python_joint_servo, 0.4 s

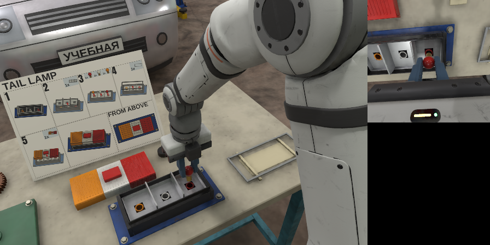R joints -23 19 119 1 43 1, 466 175 93, -1 0 -100, 37 -93 -1, 24. Torso joints 430. Camera -4 190 639, 77 -2 -64, -8 -100 -6
arm.servo_j([-0.404, 0.334, 2.071, 0.010, 0.744, 0.016])
arm.gripper.move(0.024)
torso.move(0.430)

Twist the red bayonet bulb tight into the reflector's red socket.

arm.servo_j([-0.404, 0.356, 2.089, 0.013, 0.704, 0.014])
arm.gripper.move(0.018)
